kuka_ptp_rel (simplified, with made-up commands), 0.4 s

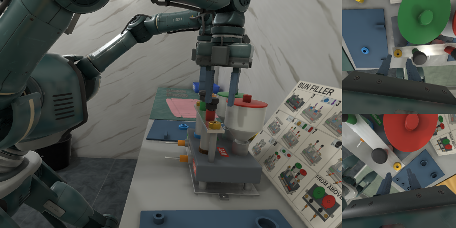R joints 137 15 -130 68 -40 91 154, 514 -131 236, -1 -1 -100, 88 -47 0, 41. L joints 132 14 -120 66 -47 94 -155, 512 100 236, -1 2 -100, -30 -95 -2, 40. Torso joints 242. Base. Camera 394 -633 330, 2 97 -26, 100 -1 5

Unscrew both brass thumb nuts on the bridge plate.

R: PTP_REL {A1 -0.41, A2 0.48, A3 -0.15, A4 3.29, A5 -0.73, A6 -2.72, A7 1.13}
L: PTP_REL {A1 -0.58, A2 1.99, A3 -0.17, A4 4.17, A5 -1.24, A6 -2.65, A7 0.71}
SET_base({forward 0.3, left 0.1, turn_left 0.00})
